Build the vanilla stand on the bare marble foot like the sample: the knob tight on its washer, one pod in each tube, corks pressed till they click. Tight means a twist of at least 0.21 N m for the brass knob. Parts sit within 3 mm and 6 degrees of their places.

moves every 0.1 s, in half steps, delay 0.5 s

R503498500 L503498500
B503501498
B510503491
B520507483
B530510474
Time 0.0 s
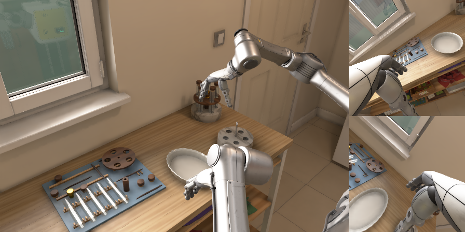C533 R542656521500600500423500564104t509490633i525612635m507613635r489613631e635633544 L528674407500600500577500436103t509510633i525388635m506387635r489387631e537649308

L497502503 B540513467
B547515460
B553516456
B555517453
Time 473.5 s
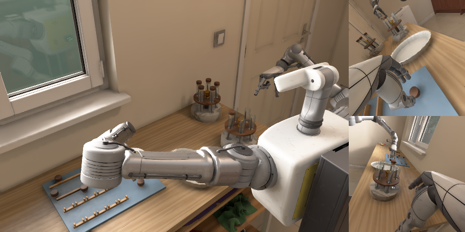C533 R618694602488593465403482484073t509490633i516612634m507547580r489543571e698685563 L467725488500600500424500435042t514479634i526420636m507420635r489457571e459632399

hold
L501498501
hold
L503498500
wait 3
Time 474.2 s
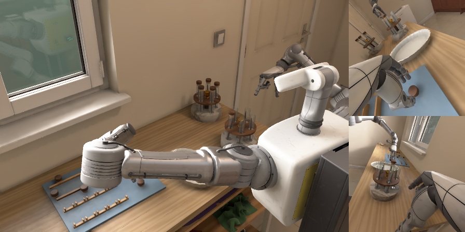C533 R618694602488593465403482484073t509490633i516612634m507547580r489543571e698685563 L467725488500600500424500435042t514479634i526420636m507420635r489457571e459632400

L501512499
L501524499
L500530497
L499528499
L500516497
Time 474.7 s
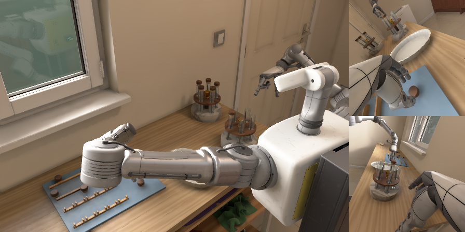C533 R618694602488593465403482484073t509490633i516612634m507547580r489543571e698685563 L468725488500600500424500435042t514479634i526420636m507420635r489457571e459632400

L501506499
hold
hold
hold
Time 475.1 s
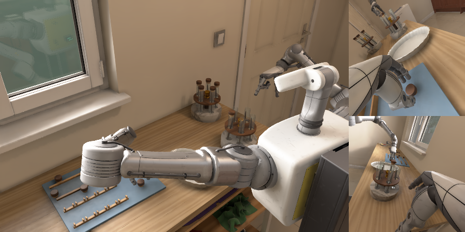C533 R618694602488593465403482484073t509490633i516612634m507547580r489543571e698685563 L468731488500600500424500435042t514479634i526420636m507420635r489457571e458634402

hold
Lt500497500i500504500m500503500
Lt501495500i500505500m500505500
Li500505500m500505500
Lt501496500i500506500m500505500
Lt501496500i500506500m500505500
Li500506500m500505500
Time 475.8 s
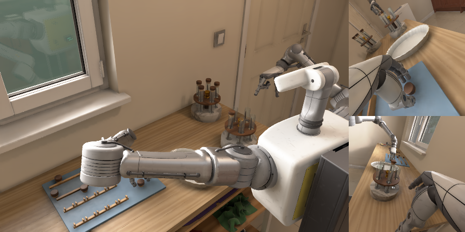C533 R618694602488593465403482484073t509490633i516612634m507547580r489543571e698685563 L468731488500600500424500435041t514478634i526421636m507420635r489457571e457634402

Lt501496500i500506500m500505500
Lt501496500i500506500m500505500
Lt500501500i500500499m500505500
Lt501493498i499504498m500503498
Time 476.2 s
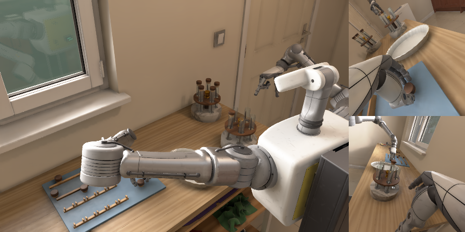C533 R618694602488593465403482484073t509490633i516612634m507547580r489543571e698685563 L468731488500600500424500435027t515472634i526429636m507428635r489457571e457634402

Lt502483495i498508497m500506496r500500497
Lt502481495i499509498
Lt501483496r500500497
Lt501484496r500500497
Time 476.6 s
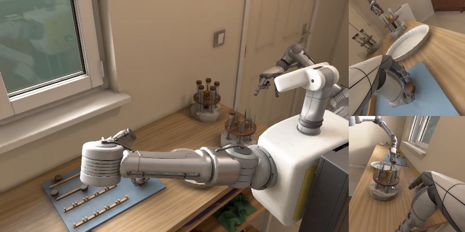C533 R618694602488593465403481484073t509490633i516612634m507547580r489543571e698685563 L468731488500600500424500435023t515472635i526432636m507432636r489457571e457634402

Lt501484496m499507498r500500497
Lt501484495i498509497r500500497
Lt501483495r500499497
Lt501483495i498510497m500507497r500499497
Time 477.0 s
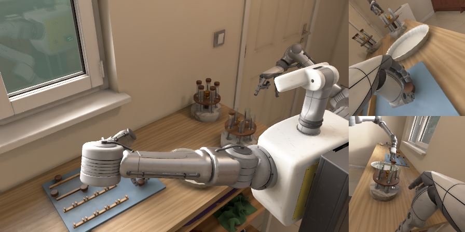C533 R618694602488593465403482484073t509490633i516612634m507547580r489543571e698685563 L468731488500600500424500435021t515470634i526433636m507432635r489457568e457634402

Lt501482495r500499497
Lt501482495m500508497r500499498
Lt501481495
Lt501481495i498511497r500498499
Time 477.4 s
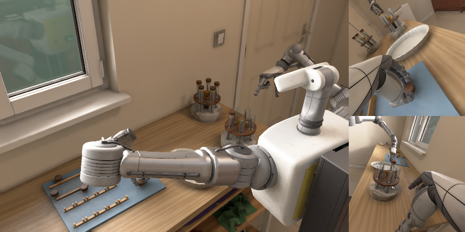C533 R618694602488593465403482484073t509490633i516612634m507547580r489543571e698685563 L468731488500600500424500435021t515470634i526433636m507432635r489456564e457634402

Lt501481494
Lt501480494
Lt502480493i498511496m499509496
L501496499t502479494i498512496
L501488499t502479493
L503456500t502479493e506484494
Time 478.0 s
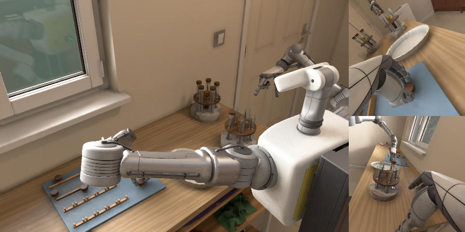C533 R618694602488593465403482484073t509490633i516612634m507547580r489543571e698685563 L468731488500600500424500435021t515470634i526433636m507432635r489454561e457634402

L509416503t502478493e513472482
L541400518t501478494
L581414538500502500500t501479494
L608438556t501478493
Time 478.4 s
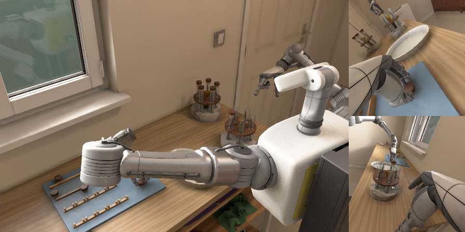C533 R618694602488593465403482484073t509490633i516612634m507547580r489543571e698685563 L468731488500600500424500435020t515469634i526433636m506433635r489453560e458634402

L619456564499502499500t501478493
L624464566t501478493e491476581
L625466564500502500500t501478493e495470593
L626466563t501478493e501468602
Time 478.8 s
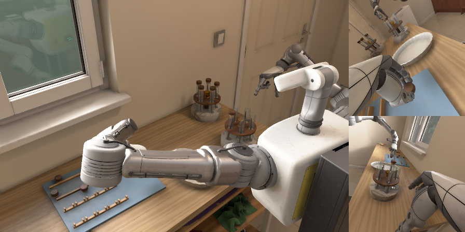C533 R618694601488593465403482483073t509490633i516612634m507547580r489543571e698685563 L473716491500600500424500435020t515469634i526433636m506433635r489453560e460628399

L626466563501502499500t501478493e506468610
L626466563t501478493e516462617
L625468564t501478493
L625468564501502499500t501478493
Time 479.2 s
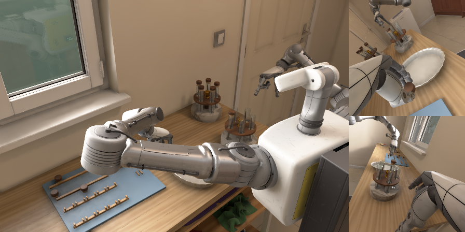C533 R618694602488593465403482483073t509490633i516612634m507547580r489543571e697685563 L500705506499600499423499436020t515469634i526433636m506433635r489453560e458623413

L626466566t501478493e546464627
L626466566501502499500t501478493i498513496e557464624
L625468564t501478493e567468620
L623468563t501478493e574474613
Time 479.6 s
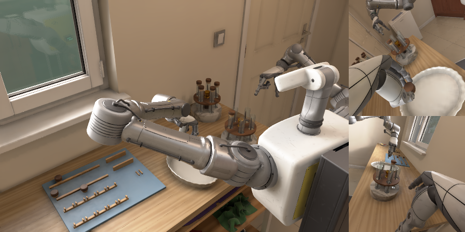C533 R618694602488593465403482483073t509490633i516612634m507547580r489543571e698685563 L522699517499600498422498437020t515469634i526433636m506433635r489453560e462616436

L621466563501502496500t501478493m500508497e579478606
L609470557t501478493e576484591
L594476550501502499500t501478493e570490577
L565490533t501478493e551498553
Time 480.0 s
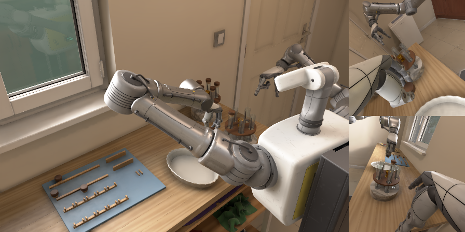C533 R619695602488593465403482483073t509490633i516612634m507547580r489543571e698685563 L551692533499600498421498438020t515469634i527433636m506433635r489453560e473608461

L535500518t501478493i497513495
L511504506t501478493
Lt501478493
Lt501478493
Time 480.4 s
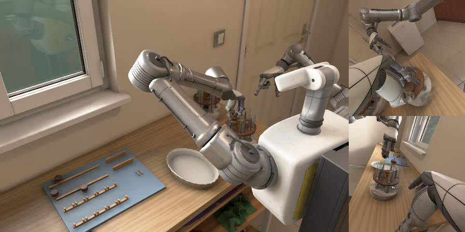C533 R619695602488593465403481483073t509490633i516612634m507547580r489543571e698685563 L574686545499600497421498439020t515469634i527433636m506432635r489453560e489603480

L500500497t500478493
Lt500478493
Lt500478493
Lt500478493
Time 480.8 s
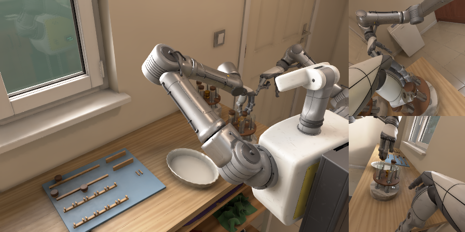C533 R618694602488593465403481483073t509490633i516612634m507547580r489543571e698685563 L579686548499600498420498439020t515469634i526433635m506433635r489453560e493603484

L499500496t500478493
L499504499501500501500t500478493
L497506500t500478493
L499506499t500478493
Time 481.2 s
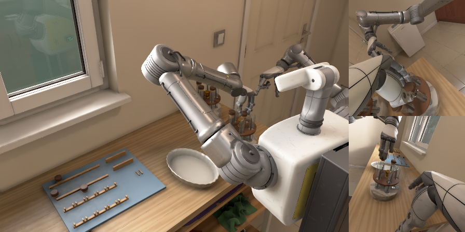C533 R619694602488593465403481484073t509490633i516612634m507547580r489543571e698685563 L579687548500600498420499439020t515469634i526433635m506433635r489453560e493603484

L500506497t500478493m500508497
L500508497t500478493
L500508497t500478493
L499510496t500478493
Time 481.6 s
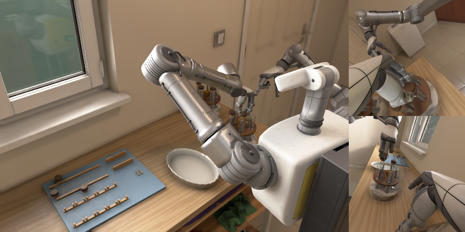C533 R619694602488593465403481484073t509490633i516612634m507547580r489543571e698685563 L578688548499600498420498439020t515469634i526433635m506433635r489453560e493603484

L499512496t500478493m500507498
L500510497t500478493
L500506497t500478493m500508497
Lt500478493
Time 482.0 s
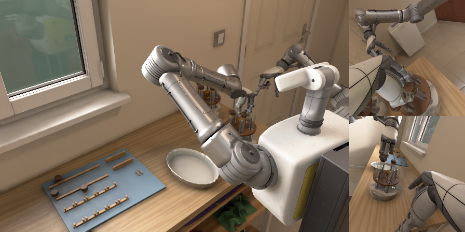C533 R619694602488593465403481483073t509490633i516612634m507547580r489543571e698685563 L578689548499600499420498439020t515469634i526433635m507433635r489453560e493604485

L499500496t500478493
Lt500478493
Lt500478493
Lt500478493
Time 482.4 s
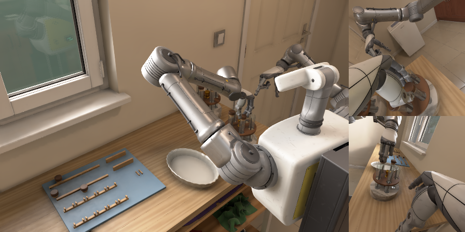C533 R618694602488593465403481484073t509490633i516612634m507547580r489543571e698685563 L578691548499600499420498440020t515469634i526433635m507432635r489453560e493606486

Lt500483495i498510497m500506498
Lt500494498i499503499m500502499
Lt500501500i500499500m500499500
hold
Li500499500m500499500
Lt500501500i500499500m500499500
Lt500502500i500497500m500497500
Lt499506500i500492500m500491500r500501503
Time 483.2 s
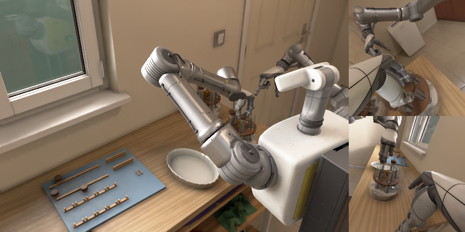C533 R619694602488593465403481484073t509490633i516612634m507547580r489543571e698685563 L578691548499600499420498439022t515471634i526432635m507432635r489453560e492606486

Lt499507500i499491500m500491500r500501506
Lt499504500r500501506
Lr500501506
Lr500502505
hold
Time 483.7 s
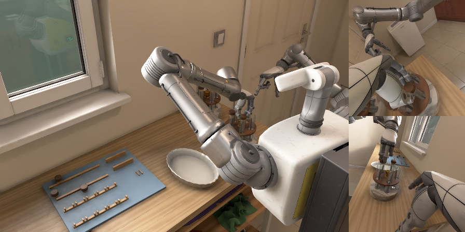C533 R619694602488593465403481484073t509490633i516612634m507547580r489543571e698685563 L578691548499600499420498439030t515474634i526428636m507427635r489454561e492606486

Lr500501502
hold
hold
hold
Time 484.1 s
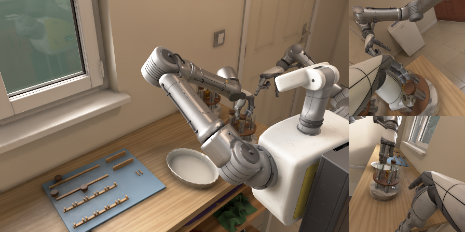C533 R619694602488593465403481484073t509490633i516612634m507547580r489543571e698685563 L578691548499600499420498439041t514478634i525421636m507421635r489456569e492606486

hold
L499500496
L499500493
hold
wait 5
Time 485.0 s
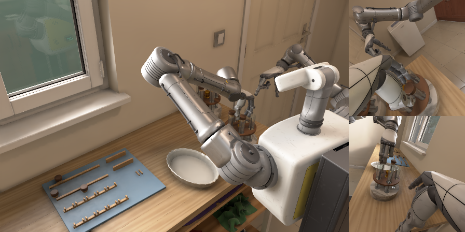C533 R619694602488593465403481484073t509490633i516612634m507547580r489543571e698685563 L578691548499600499420498439041t514478634i525421636m507421635r489457571e492606485

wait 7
L497480497m500499500
L491460494500498500500t500501500i500499500
L462440485500490500500e487466456
L428438474500482500500
L394464463500476500500
L377498457500470500500
L365520457499468501500e433516406
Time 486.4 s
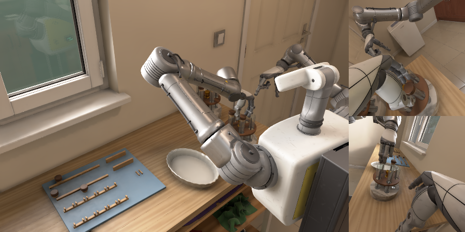C533 R618695602488593465403481484073t509490633i516612634m507547580r489543571e698685563 L577688548499600499421498439041t514478634i525421636m507420635r489457571e492604484

L368526457499468501500e440520404
L370528456500468503500e441528403
L368528454500468503500e446536401
L367528456500468500500e454538401
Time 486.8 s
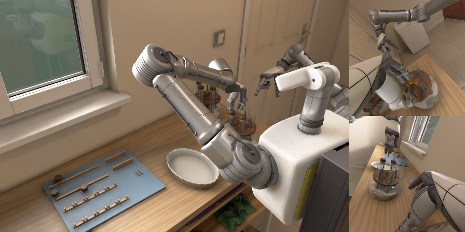C533 R619694601488593465403481484073t509490633i516612634m507547580r489543571e698685563 L558680541500600499432499427042t514479634i526420636m507420635r489457571e480600466

L367528456500468500500e464538403
L368528457499468501500e472536405
L370526456500468503500e481536411
L368528457500468503500e485534415
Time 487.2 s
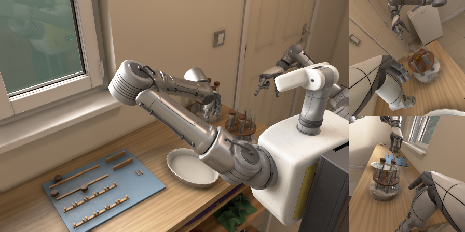C533 R619694602488593465403481484073t509490633i516612634m507547580r489543571e698685563 L535685534499600499447499415042t514479634i526420636m507420635r489457571e468606445

L368526457500468503500e491532424
L368526457499468501500e495530431
L368526457500468500500e500528438
L367528459501468501500e501524448
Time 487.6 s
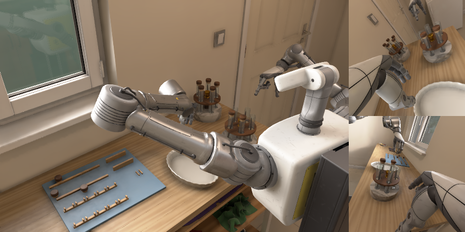C533 R618694602488593465403481484073t509490633i516612634m507547580r489543571e698685563 L508691526500600499468499405042t514479634i526420636m507420635r489457571e462614424

L367526459500468503500
L368526457500466503500
L368526457500466503500
L368526457500468503500
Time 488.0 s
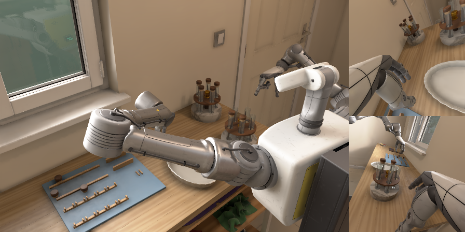C533 R618694602488593465403481484073t509490633i516612634m507547580r489543571e698685563 L477698516501600499493499400042t514479634i526420636m507420635r489457571e461620408

L367524459501468501500
L368526460501468501500e496504507
L367526459500468503500
L368524460500468503500
